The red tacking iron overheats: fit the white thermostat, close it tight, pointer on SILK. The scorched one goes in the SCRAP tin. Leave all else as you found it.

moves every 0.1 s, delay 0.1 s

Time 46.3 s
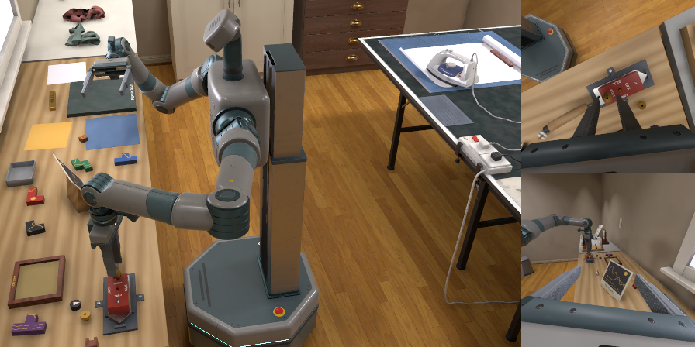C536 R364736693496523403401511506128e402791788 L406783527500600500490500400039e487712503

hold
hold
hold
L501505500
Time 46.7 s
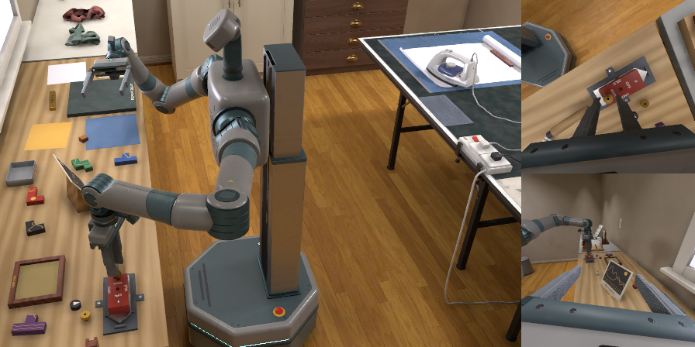C536 R364736693496523403401511506128e403791788 L406784528500600500486500401039e487712503

L501511500
L501517500
L501519500
L501516500
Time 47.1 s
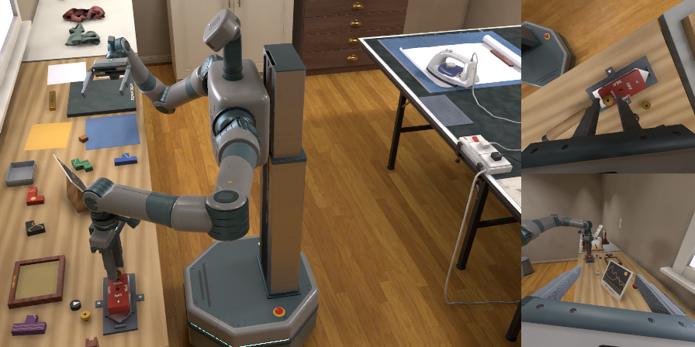C536 R364736693496523403401511506128e403791788 L406788527500600500486500401039e487713503

L501511500
L501506501
L501502501500500501476
hold
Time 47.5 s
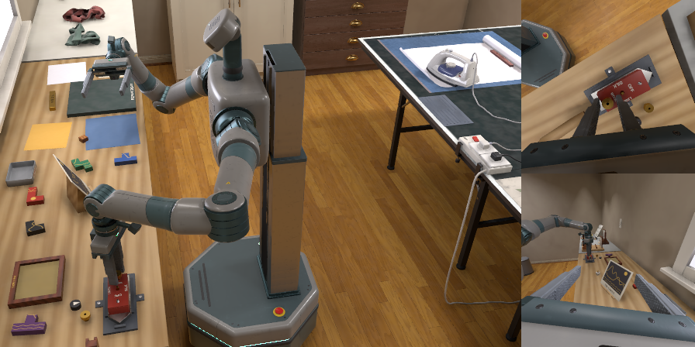C536 R364736693496523403401511506128e403791788 L406792527500600500486500401036e487714503

hold
hold
L501499500500496500500
L501499500500477500500
L501499500500454500500
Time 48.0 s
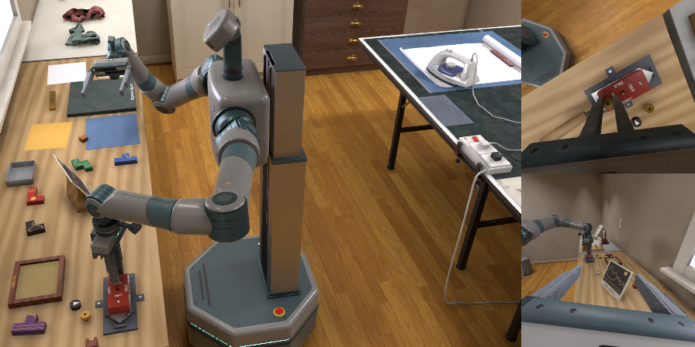C536 R364736693496523403401511506128e403791788 L406792528500600500488500401023e487714503

L501499500500437500500e498501500
L501499500500430500500
L501499500500427500500
L501499499500427500500
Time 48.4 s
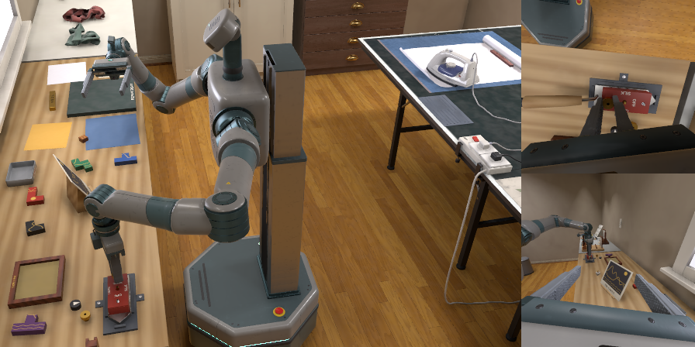C536 R364736693496523403401511506128e402792788 L406792528500600500555500416023e487714503

L501499499500427500500
L501499499500427500500
L501499499500427500500e499500500
L501499499500426500500
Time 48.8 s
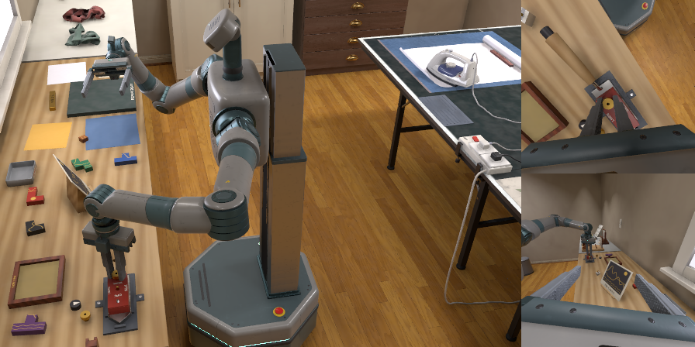C536 R364736693496523403401511506128e402792788 L406792528500600500599500486023e487713503

L502499499500426500500
L502499499500427500500
L502499499500427500500e497498501
L501499499500427500500
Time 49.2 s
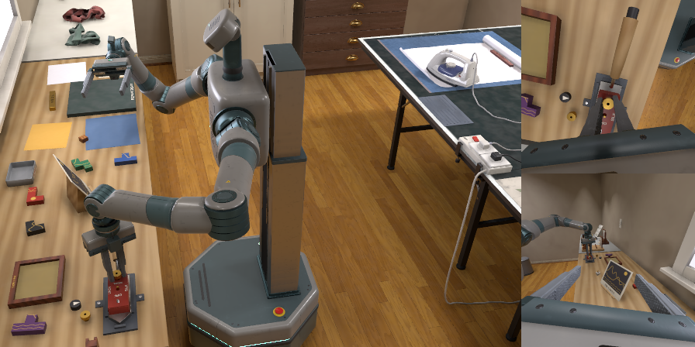C536 R364736693496523403401511506128e402792788 L406792528500600500576500565023e487713503

L501499499500427500500
L501499499500427500500e496498501
L502499499500427500500
L502499499500426500500
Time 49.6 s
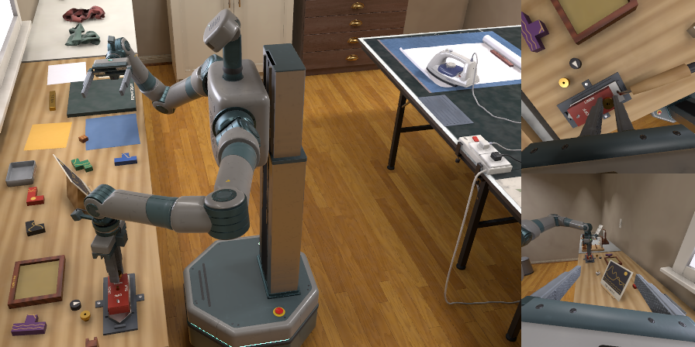C536 R364736693496523403401511506128e402792788 L406792528500600500502500600023e487712503

L502499500500426500500e499499500
L502499500500427500500
L501499500500427500500
L501499500500427500500
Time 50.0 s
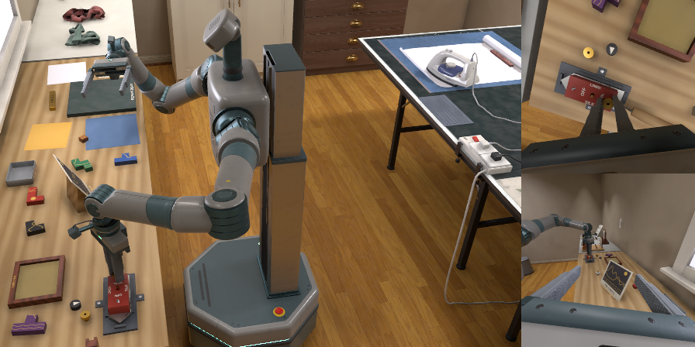C536 R364736693496523403401511506128e402791788 L406792528500600500426500567023e487712503

L501499500500427500500e499499500
L501499500500427500500
L501499500500427500500
L501499500500427500500
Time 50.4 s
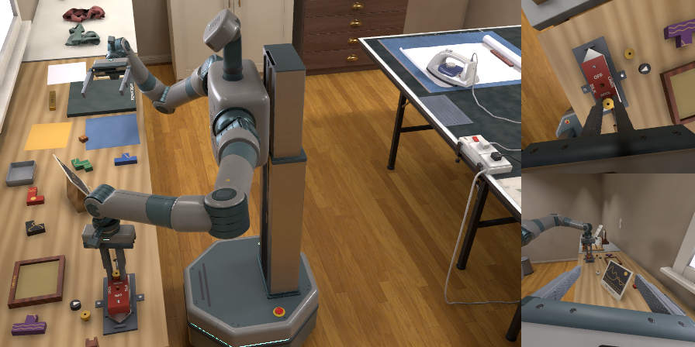C536 R364736693496523403401511506128e402792788 L406792527500600500401500489023e487712503

L501499500500428500500e499498500
L501499500500444500500
L501499500500467500500
hold
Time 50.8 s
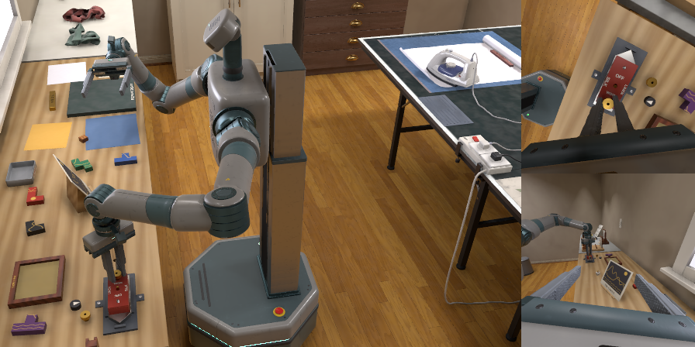C536 R364736693496523403401511506128e402791788 L406792528500600500435500424023e487711504

hold
hold
hold
L500499500500524500512
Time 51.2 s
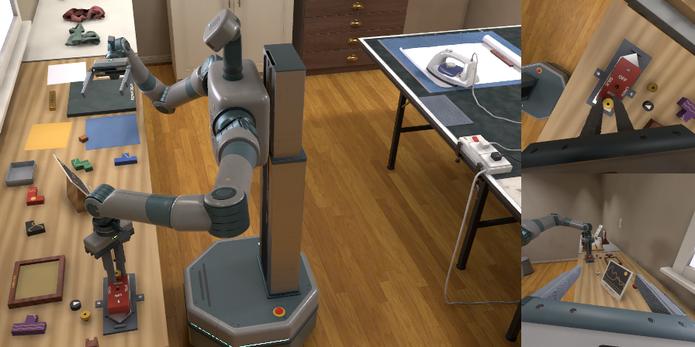C536 R364736693496523403401511506128e402791788 L406792528500600500440500420023e487711504

L500499500500547500500
L501499500500565500500
L501499501500571500500e498502500
L501499501500573500500
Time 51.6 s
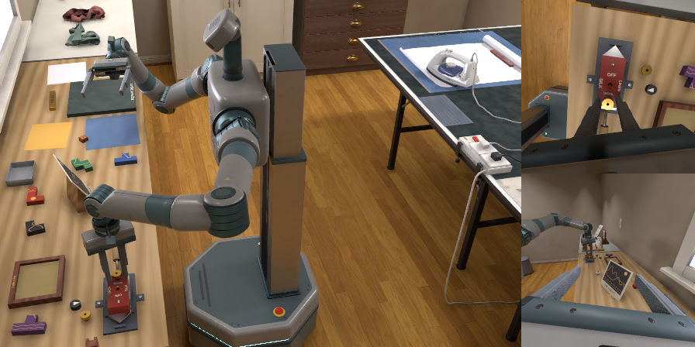C536 R364736693496523403401511506128e402792788 L406792527500600500408500460035e486711504

L501499501500573500500
L501499500500573500500
L501499501500573500500e498501500
L501499501501574500500
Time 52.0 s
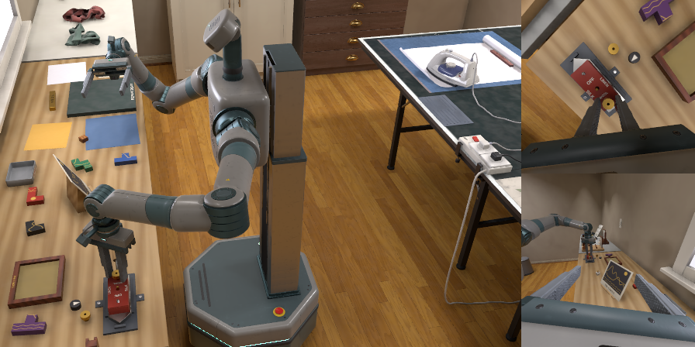C536 R364736693496523403401511506128e402792788 L406792527500600500410500543035e486711504

L501499501501574500500
L501499500500573500500
L501499500500573501500e498503500
L501499501500573501500
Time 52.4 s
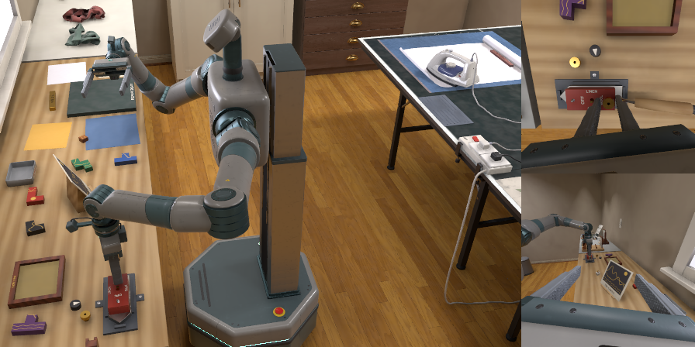C536 R364736693496523403401511506128e402792788 L406792527500600500473500596035e486712504

L501499501500573500500
L501499500500573500500
L501499500500574500500e498501500
L501499501500574500500
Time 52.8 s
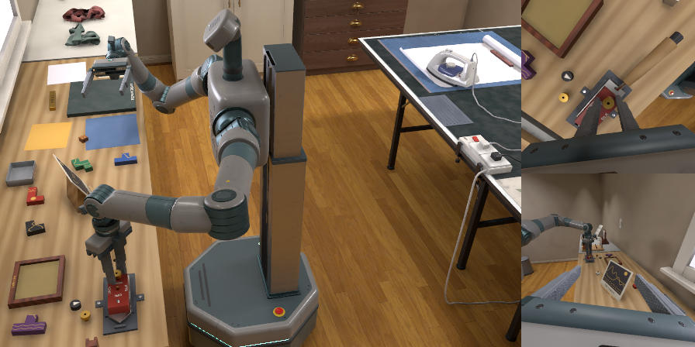C536 R364736693496523403401511506128e402792788 L406792527500600500555500583035e487712503

L501499501500573500500
L501499501500573500500e498500500
L501499500500573500500
L501499500500574500500
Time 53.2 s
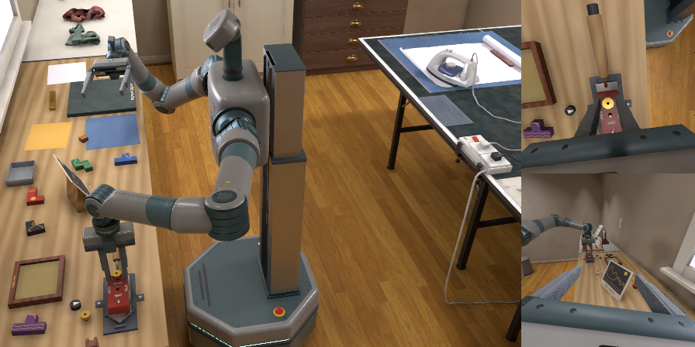C536 R364736693496523403401511506128e402792788 L406792527500600500599500513035e487713503

L501499500500574500500e498502500
L501499501500573500500
L501499501500573500500
L500498501500570500480
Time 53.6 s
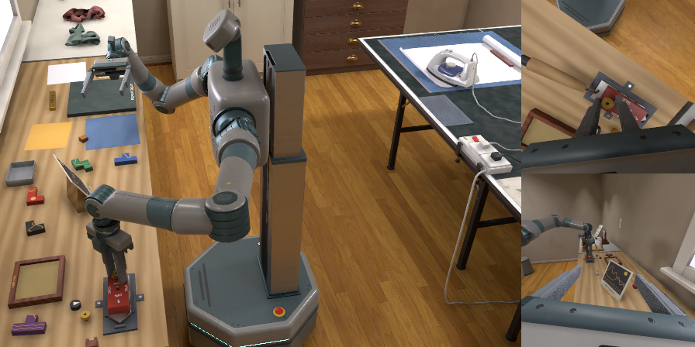C536 R364736693496523403401511506128e402792788 L406792527500600500575500434035e487714503

L500498501500535500500
L501498501500489500500e498500500
L501498500499452500500
L501498500499434500500
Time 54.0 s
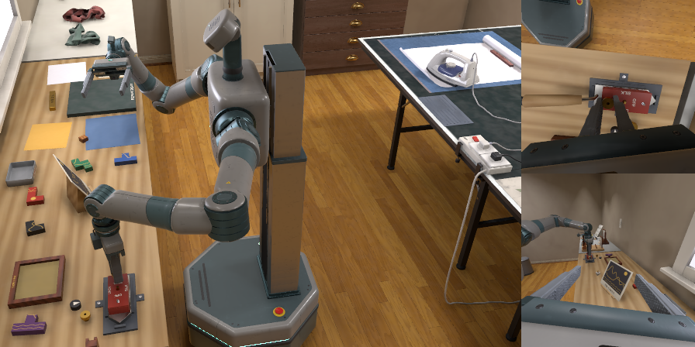C536 R364736693496523403401511506128e402792788 L406792528500600500552500415025e487714503

L501498500500428500500
L501498500500427500500e499499500
L501498500500427500500
L501498500500427500500
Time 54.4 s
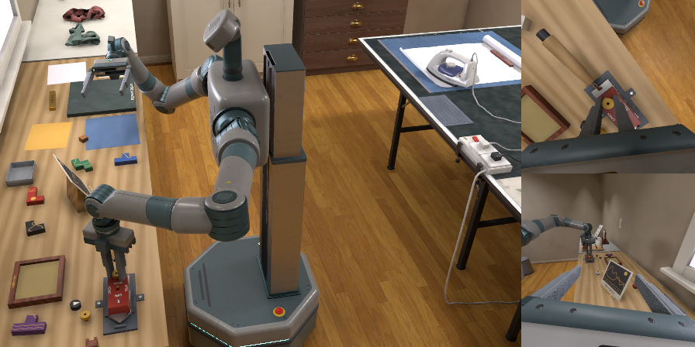C536 R364736693496523403401511506128e402792788 L406792528500600500598500480025e487713503

L501498500500426500500
L501498500500426500500e496498501
L501498500500426500500
L501498500500427500500
